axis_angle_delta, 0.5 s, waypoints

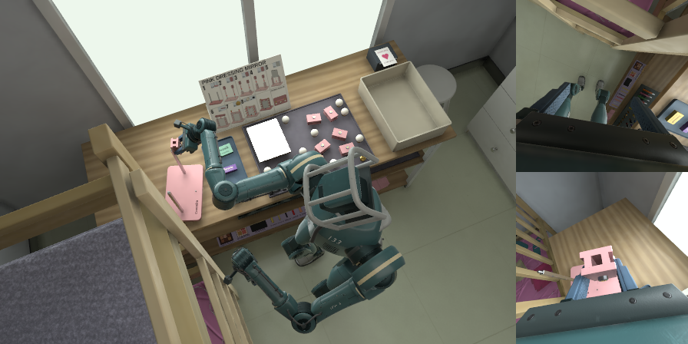R 392 -635 342, 60 -36 -71, -51 -86 0, 43. L 411 -66 223, 0 0 -100, 0 -100 0, 110. Base. Camera 452 250 1800, -17 -37 -91, -84 53 -6

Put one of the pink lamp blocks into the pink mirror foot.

right position: 1.9 -3.6 -2.0; rotation: 0.39 0.89 0.23 0.3; gripper: 3.3
left position: 0.0 0.0 0.0
base: 0.0 0.0 0.0
